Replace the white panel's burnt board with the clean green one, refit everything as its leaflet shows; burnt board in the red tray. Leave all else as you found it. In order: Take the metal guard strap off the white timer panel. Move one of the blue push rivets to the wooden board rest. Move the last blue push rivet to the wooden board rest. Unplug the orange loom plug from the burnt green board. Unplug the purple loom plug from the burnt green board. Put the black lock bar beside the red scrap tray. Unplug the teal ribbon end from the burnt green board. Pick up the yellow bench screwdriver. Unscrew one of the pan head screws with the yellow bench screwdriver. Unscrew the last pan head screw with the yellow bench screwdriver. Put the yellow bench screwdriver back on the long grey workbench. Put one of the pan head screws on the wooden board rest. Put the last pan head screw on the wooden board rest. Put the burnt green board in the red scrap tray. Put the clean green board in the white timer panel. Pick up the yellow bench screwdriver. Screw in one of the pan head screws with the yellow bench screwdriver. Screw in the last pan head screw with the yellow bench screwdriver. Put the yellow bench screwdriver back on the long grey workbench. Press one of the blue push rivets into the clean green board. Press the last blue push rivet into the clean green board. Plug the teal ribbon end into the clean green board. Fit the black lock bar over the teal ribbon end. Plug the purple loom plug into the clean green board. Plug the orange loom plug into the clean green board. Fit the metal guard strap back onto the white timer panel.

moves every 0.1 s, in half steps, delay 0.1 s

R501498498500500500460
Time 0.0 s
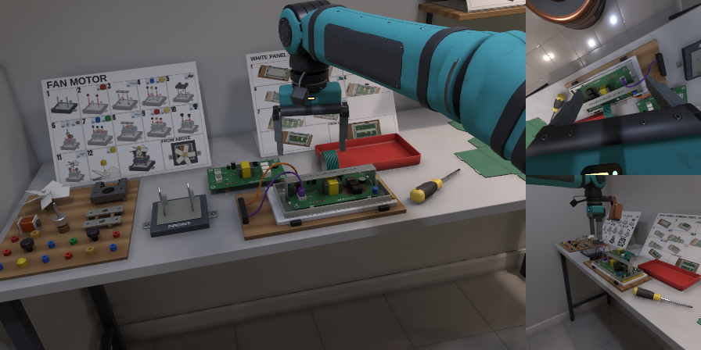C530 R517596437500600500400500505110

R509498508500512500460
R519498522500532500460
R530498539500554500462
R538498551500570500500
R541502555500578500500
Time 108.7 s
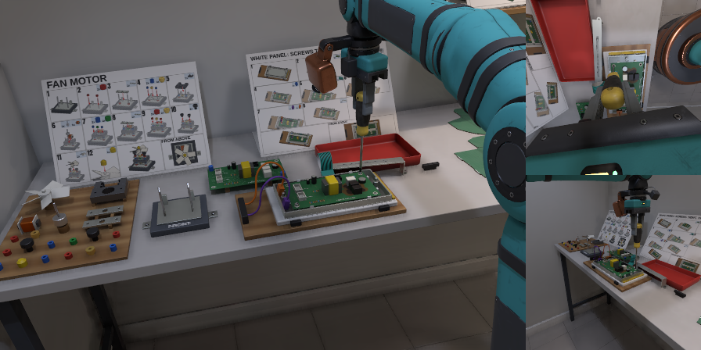C530 R549591472502600502544501410031

R503500497498392501500
R501500498498436501500
R501500498498474499500
hold
hold
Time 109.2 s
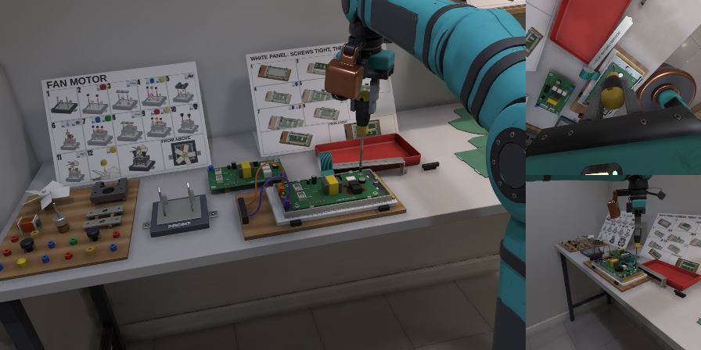C530 R549591472501600503586501449031

hold
R501492498
R501484498500508500500
R499484498500546500500
R499488498500590500500
R498494501500622500500
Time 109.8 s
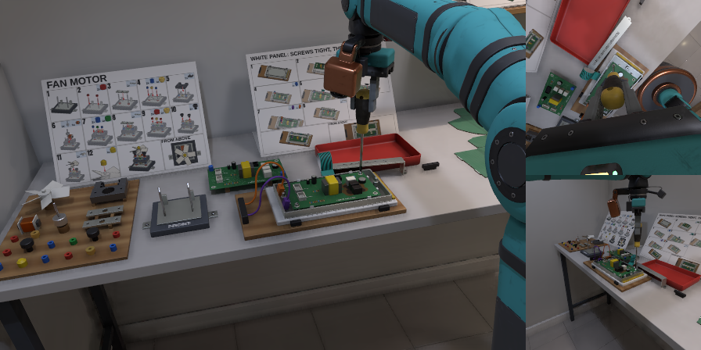C530 R549590471501600503582501443031

R498496501500634500500
R500496500500636500500
R500496500500636500500
R502498499500636500500
R502498501502636499500
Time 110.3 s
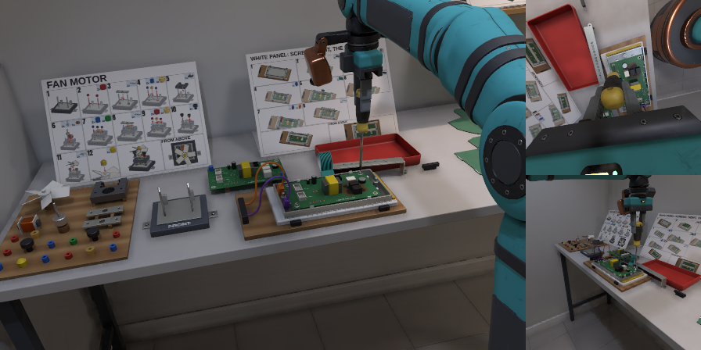C530 R548589472503600500501500400031

R502498499502636499500
R502496499502636499500
R502496499500636500500
R504496499500638500500
R504496499500638500500
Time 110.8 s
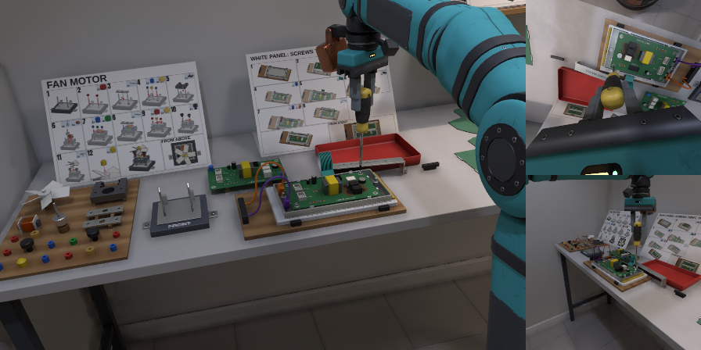C530 R548589472502600498416500446031

R503496497500636500500
R503496497500636500500
R503498497499636498500
R503498497499638498500
R501498498499636498500
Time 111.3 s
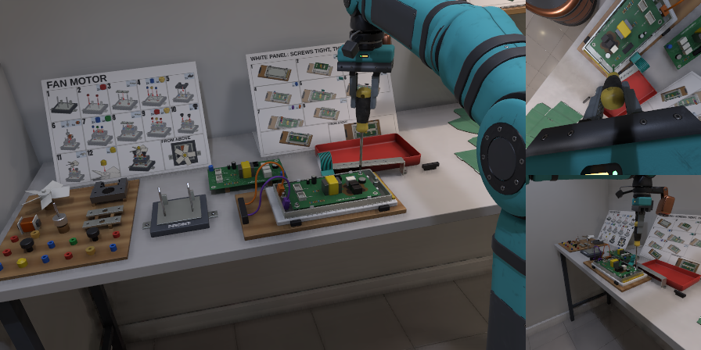C530 R549589472499600497410500544031

R501496496500636500500
R503496495500636500500
R503496495500638500500
R501498496500638500500
R501498496500638500500
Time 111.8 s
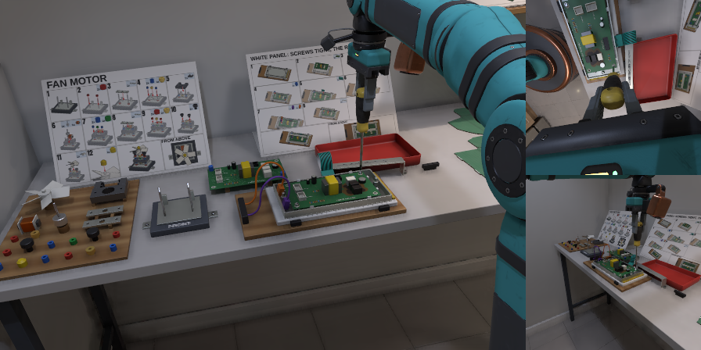C530 R549589472497600499490500600031

R499498496500634500500
R501504496498600501500
R499512498498552501500
R502512499500484500500
R502508499501424502500
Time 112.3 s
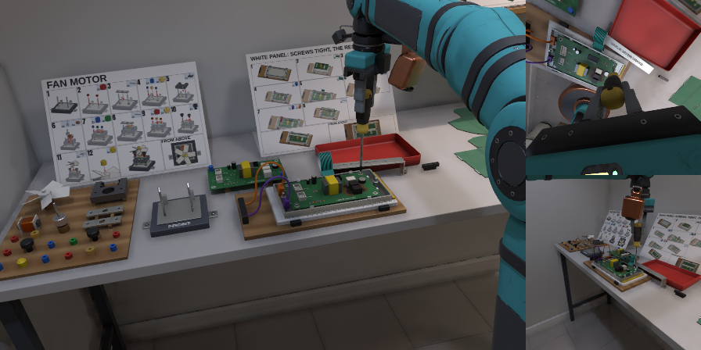C530 R549590472497600501567501574031

R502502499500384500500
R500500500500368500500
R500500500500364500500
R500500500500362500500
R500500500500362500500
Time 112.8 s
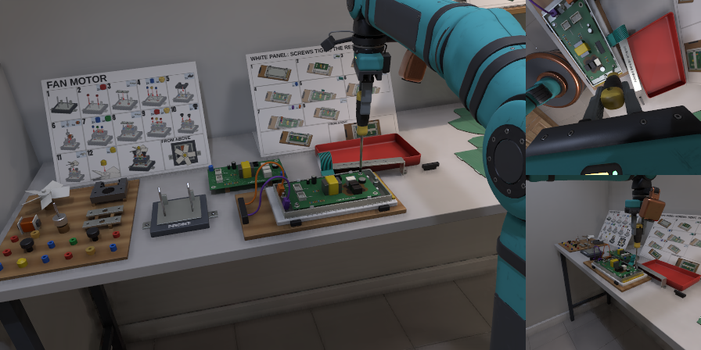C530 R549591472497600499499501600031

R499500498500362500500
R499500498500362500500
R499500498501360502500
R498500499501360502500
R497500497500362500500
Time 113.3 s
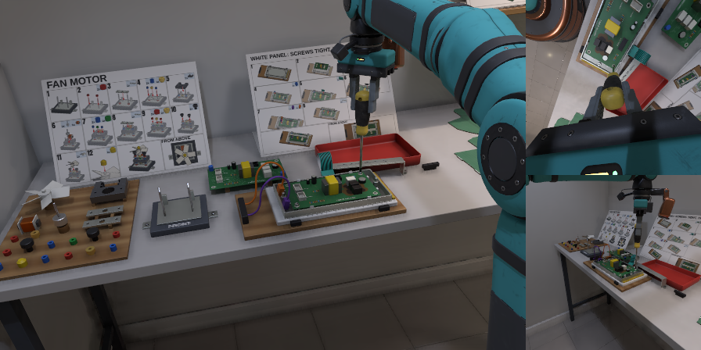C530 R549591473499600497414501551031

R497500497500362500500
R499500496501362502500
R499500496501362502500
R501500496501362502500
R499500496501362502500
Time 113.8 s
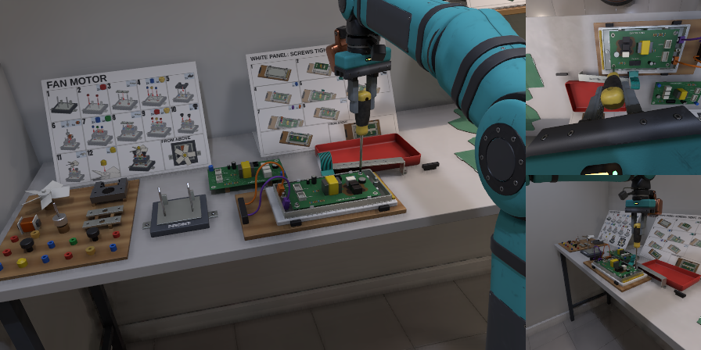C530 R548591472502600497411501454031

R501502496499360502500
R501502496498360501500
R501502496500362500500
R501502496500362500500
R503502495498362501500
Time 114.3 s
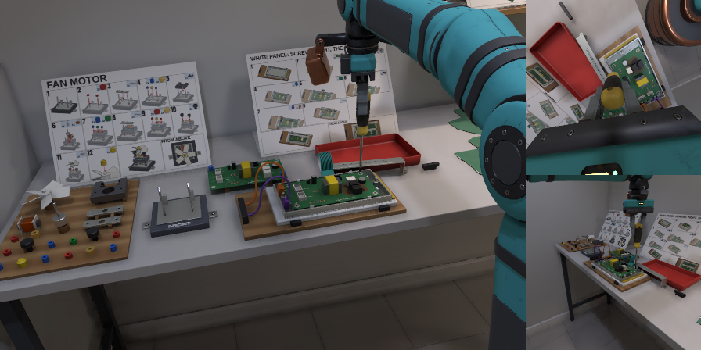C530 R548591472503600501493501400031

R503502497498362501500
R503502497498362501500
R503502495500390500500
R501502496500434500500
R501502498500472500500
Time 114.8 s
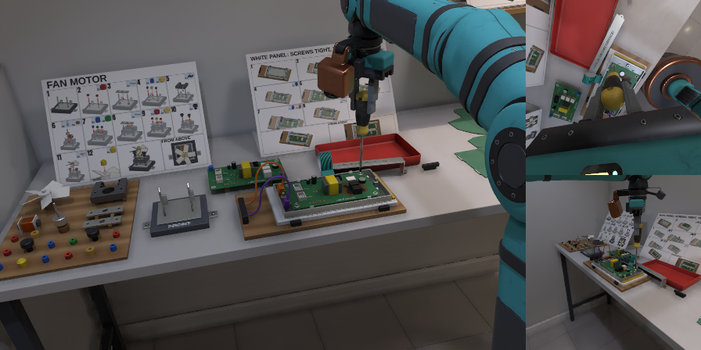C530 R549591472501600503579501439031

hold
hold
hold
R501492496
R501484496500508500500
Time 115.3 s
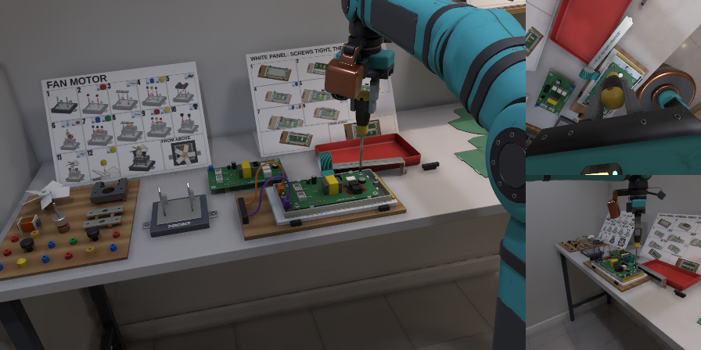C530 R549591472501600503586501449031

R499482496500544500500
R499486496500588500500
R499494498500620500500
R500496500500634500500
R500496500500636500500
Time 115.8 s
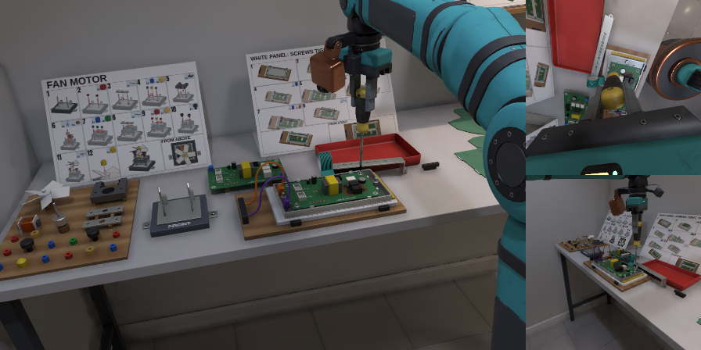C530 R548589471502600502550500414031

R500498500500636500500
R500498500500636500500
R501498502502636499500
R502498501502638499500
R502496499502638499500
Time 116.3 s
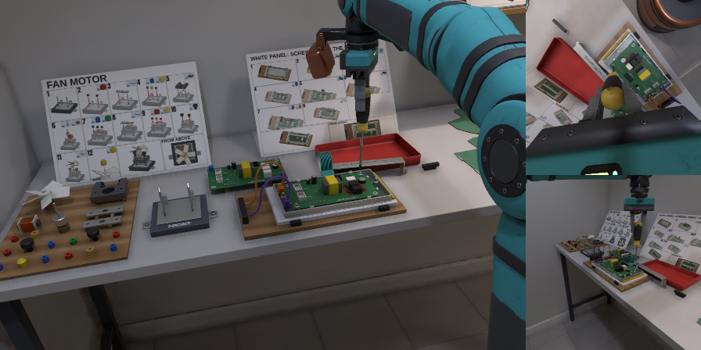C530 R548589472503600499453500412031

R504496499500638500500
R504496499500636500500
R504498499500636500500
R503496497500636500500
R503496497500636500500
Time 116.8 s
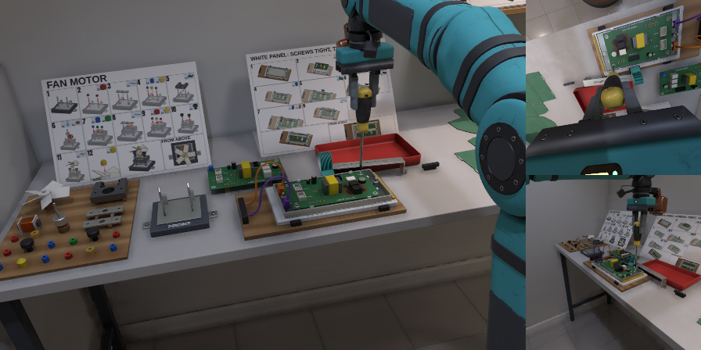C530 R549589472500600497400500494031

R503496497500636500500
R503498497499636498500
R501498498499638498500
R501498496499638498500
R501496496500638500500
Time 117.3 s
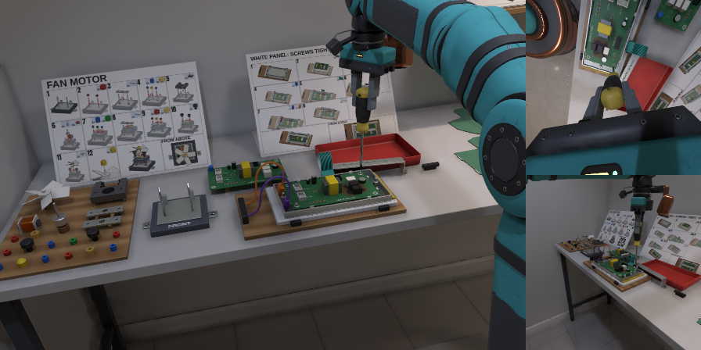C530 R549589472498600498443501582031

R503496495500636500500
R503496495500636500500
R501498496500636500500
R499498496500634500500
R499504496500600500500
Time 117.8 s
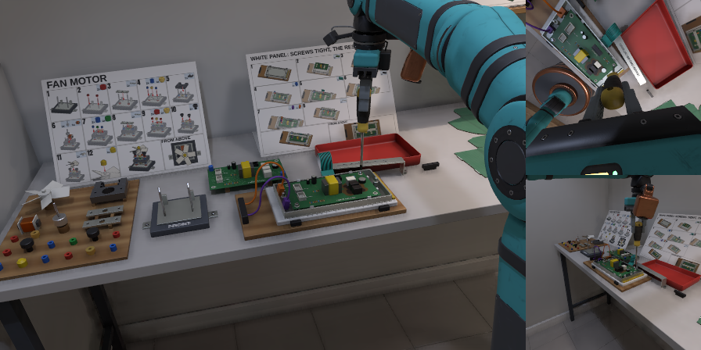C530 R549589472497600501540500592031

R501512498
R501512498501484502500
R502508499501424502500
R502502499498384501500
R500500500500368500500
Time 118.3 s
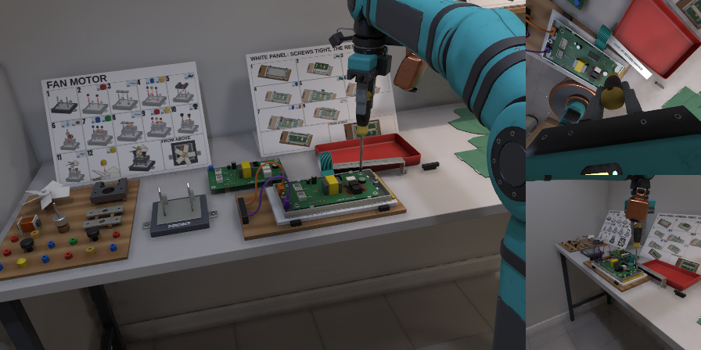C530 R549591472497600501547500589031

R500500500500364500500
R499500498500362500500
R500500500500362500500
R498500499500362500500
R498500499500362500500
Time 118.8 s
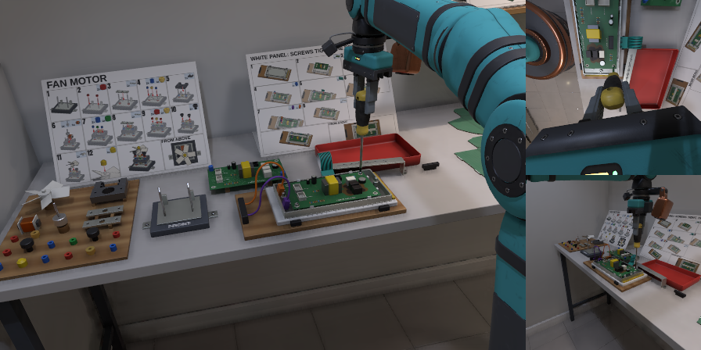C530 R549591472498600498450500587031

R498500499500362500500
R498500499498360501500
R499500498498360501500
R499500496499362502500
R498500494501362502500
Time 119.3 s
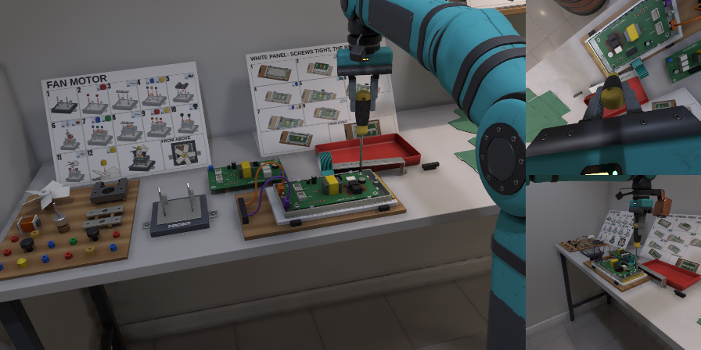C530 R549591473501600497400501503031

R498500494501362502500
R498500494500362500500
R499500496498362501500
R501500496498362501500
R501500496498362501500
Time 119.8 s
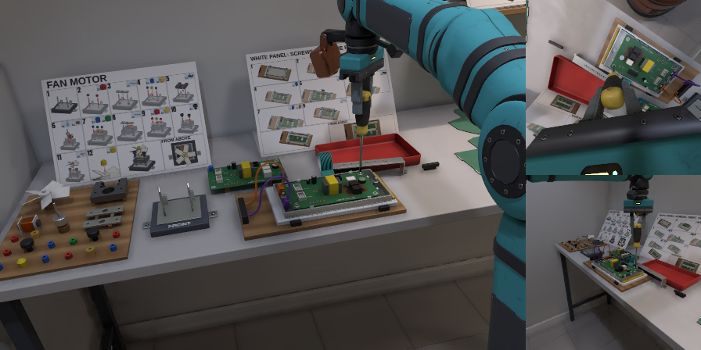C530 R548591472503600499445501416031

R501500496498362501500
R501500496498362501500
R503500495498362501500
R503500495498362501500
R503500495498362501500
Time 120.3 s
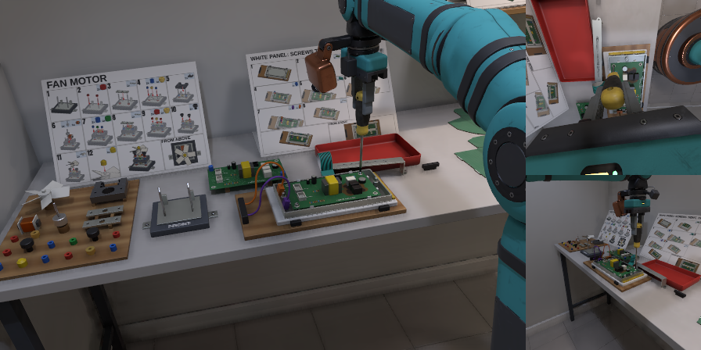C530 R548591472502600502543501410031

R503500495498392501500
R501500496498436501500
R501500496498474501500
hold
hold
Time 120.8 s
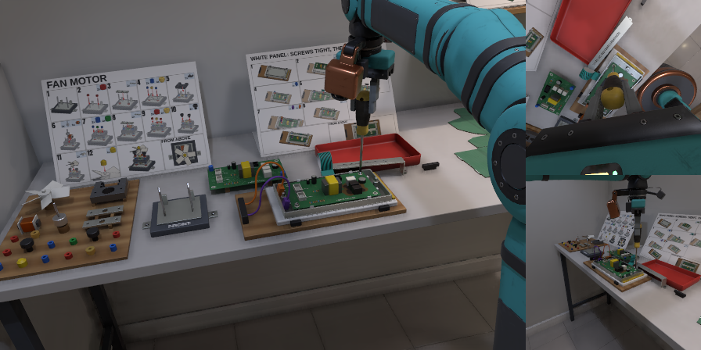C530 R549591471501600504586501449031

hold
R501492498
R502484499498508501500
R500484500498546501500
R500488500498590501500
R498494501500622500500
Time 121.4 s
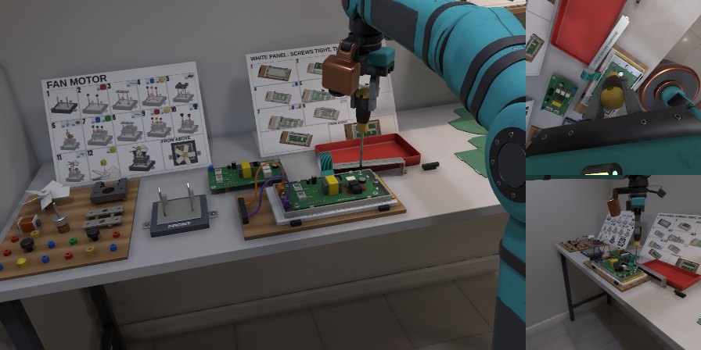C530 R549589471501600502578500438031

R500496500500634500500
R500496500500636500500
R500498500500636500500
R500498500502636499500
R502498499502636499500
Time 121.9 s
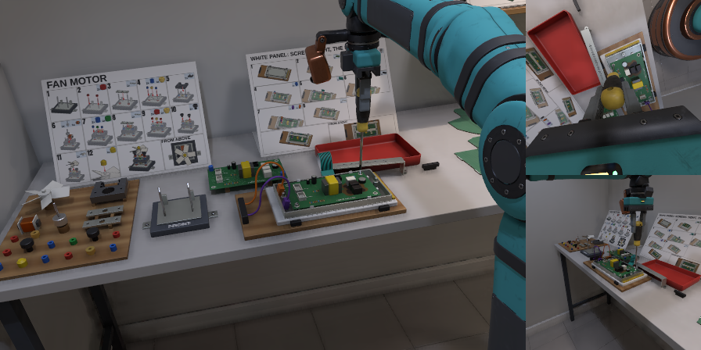C530 R548589472503600500491500400031

R502496499502636499500
R502496499500636500500
R502496499500636500500
R504498499500636500500
R504496499500638500500
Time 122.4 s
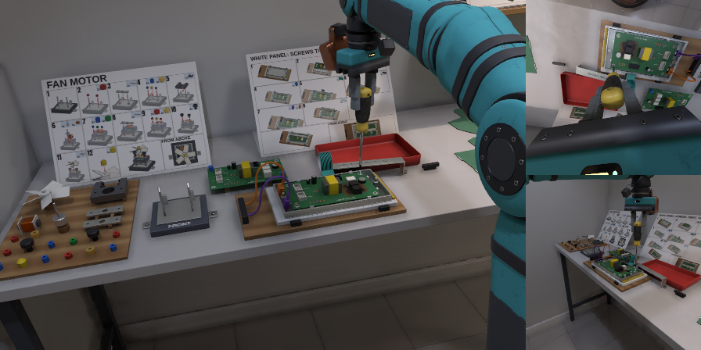C530 R549589472501600497411500455031

R504496499500638500500
R503496497500638500500
R503498497500636500500
R503496497499636498500
R503496497499636498500
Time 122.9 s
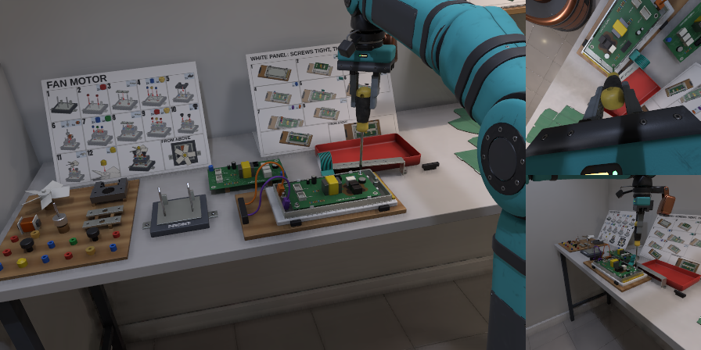C530 R549589472498600497415500553031

R501498496500636500500
R501498496500636500500
R501498496500638500500
R501498496498638501500
R501498496498636501500
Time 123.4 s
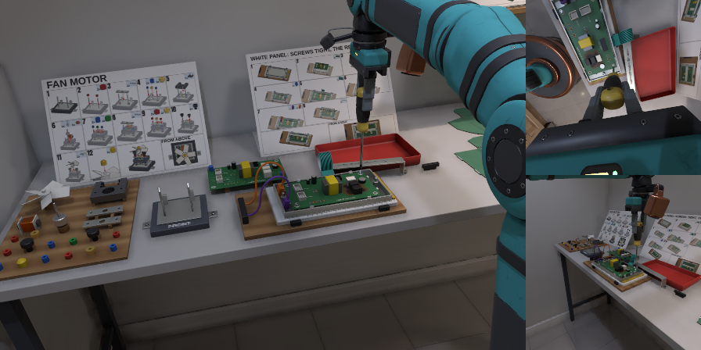C530 R549589472497600500501500600031

R501498496500634500500
R501504496500600500500
R501510496
R501512498500484500500
R502506499500424500500
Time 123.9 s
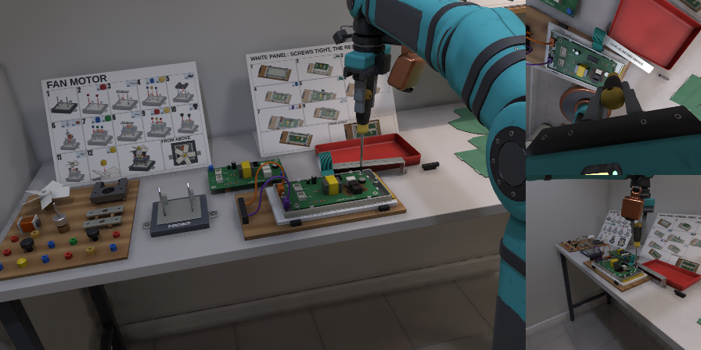C530 R549590472497600502567500574031

R502502499500384500500
R500500500500368500500
R500500500500364500500
R500500500500362500500
R500500500500362500500
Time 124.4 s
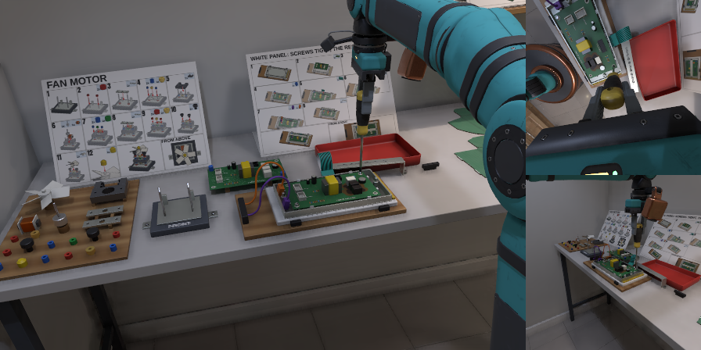C530 R549591472497600499489501599031

R500500500500362500500
R498500499500362500500
R498500499500362500500
R498500499500362500500
R499502496501362502500
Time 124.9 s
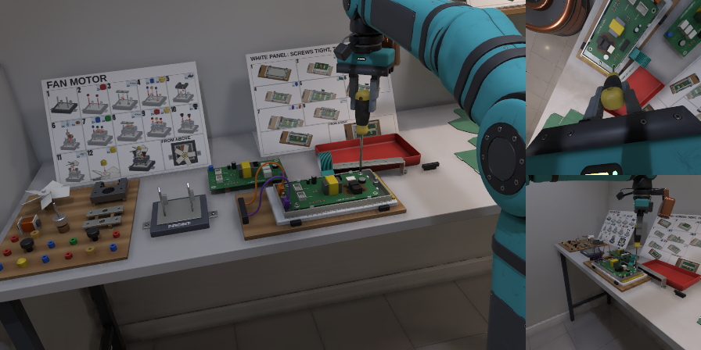C530 R549591473499600497409501543031

R499502496501360502500
R499502496501360502500
R499502496500362500500
R499502496500362500500
R499502496500362500500
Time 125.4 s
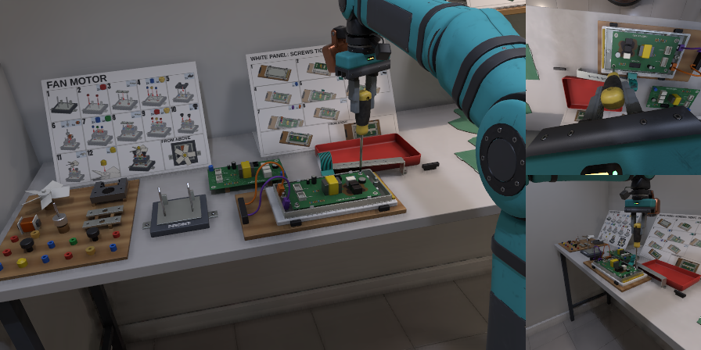C530 R548591472502600498417501445031

R501502496498362501500
R501502496498362501500
R501502496498362501500
R503502495500362500500
R503502495500362500500
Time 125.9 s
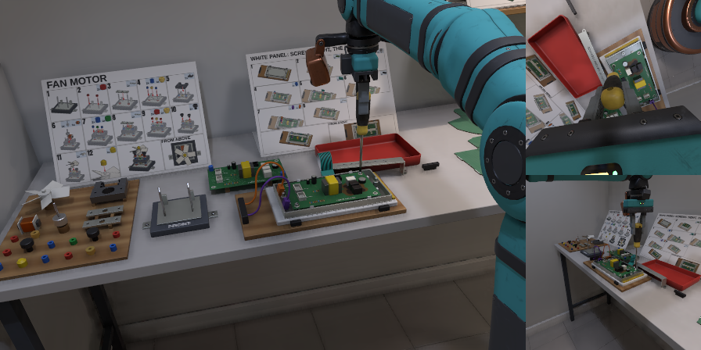C530 R548591472503600501503501400031

R503502495500362500500
R503502497498362501500
R503502497498390501500
R501502498498434501500
hold
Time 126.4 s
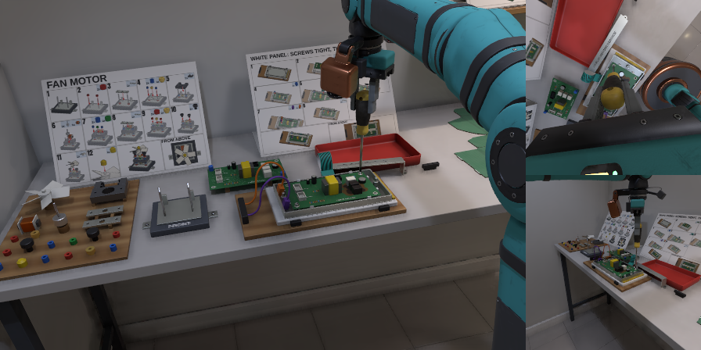C530 R549591472501600503583501444031

hold
R501502496500498500500
hold
hold
R499486498500506500500
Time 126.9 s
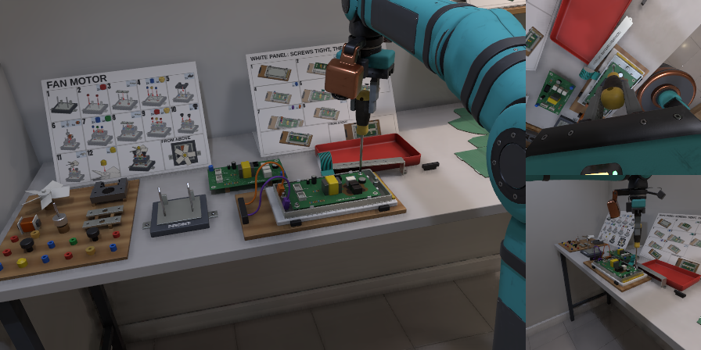C530 R549591471501600503586501449031

R501472496499518498500
R508460493505546496500
R522458489511578495500
R543470489517600493500
R560486491519610494500
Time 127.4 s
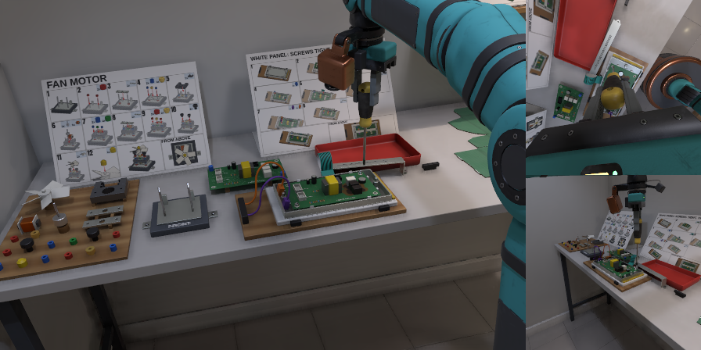C530 R551585471504600506567501425031

R571500492522612496500
R572504491525614499500
R574504491527614500500
R574504491530614502500
R573506493530612504500
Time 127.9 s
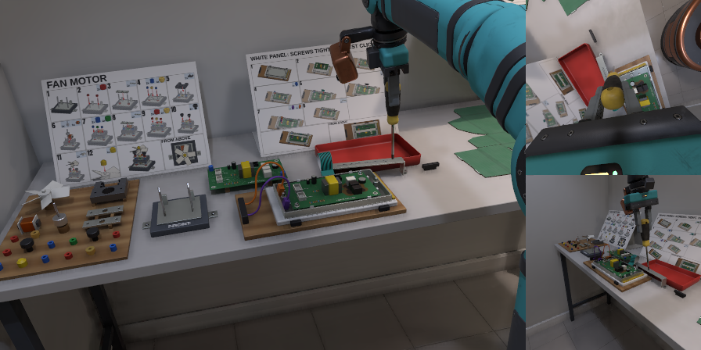C530 R565585469515598514489516402031

R573506493533612505500
R573508493536610508500
R573508493540610509500
R573510493541608511500
R569510494543608512500
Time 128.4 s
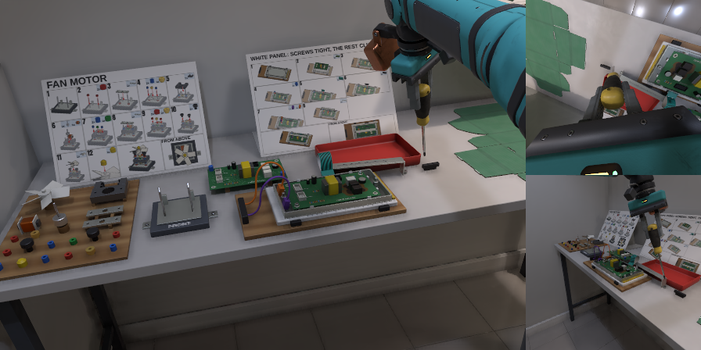C530 R581588468524594522421533448031

R566520497546606514500
R560528499548606515500
R551542502549604517500
R541554505551602518500
R529568508552596520500
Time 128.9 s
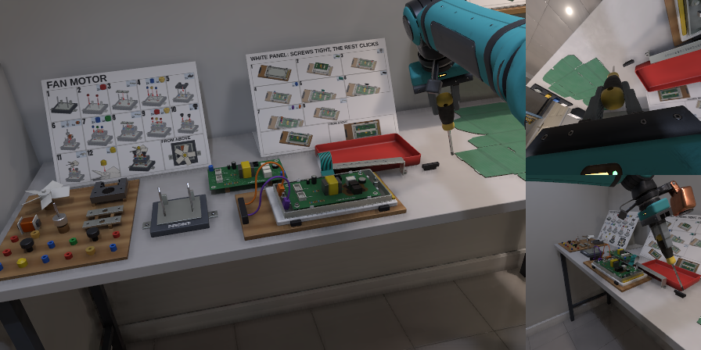C530 R594594469534589530408525531031

R520574511550588521500
R511566507536562516500
R502554501521536508500
R486544489
R470544476
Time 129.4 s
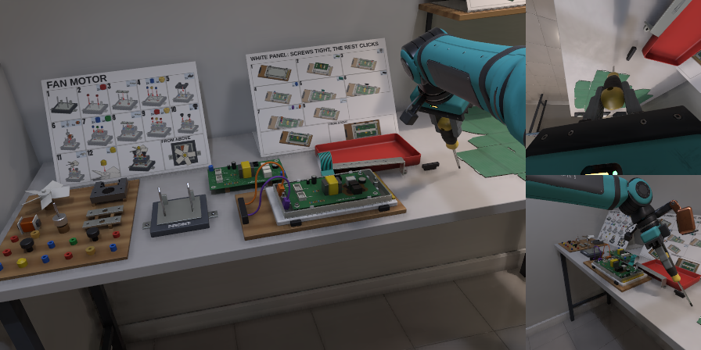C530 R598608470541584535434500575031

R459550466
R455564461
R456574463495500506500
R461580466
R466580470
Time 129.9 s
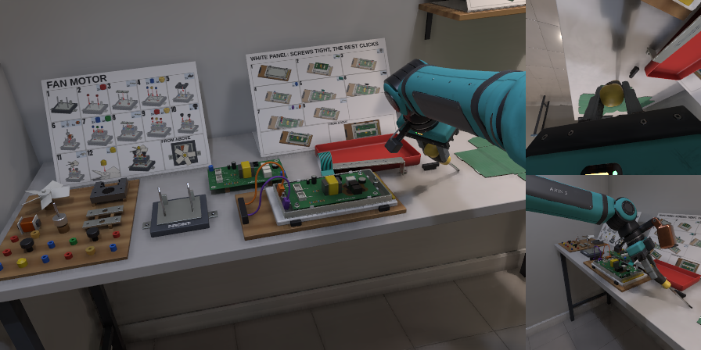C530 R589620464543583536435500576032

R471580473
R479574479
R485566484
R490552488
R493542492
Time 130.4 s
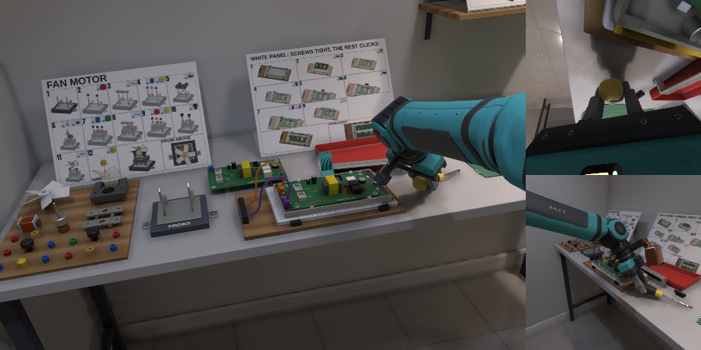C530 R584636459543583536435500576032

R496524495
hold
R499504496
hold
hold
hold
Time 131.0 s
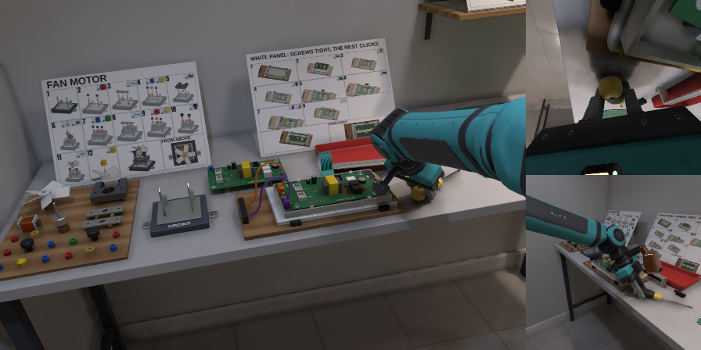C530 R584640459543583537435500576031

R499498498500500500500
hold
hold
hold
R501496498500500500519
hold
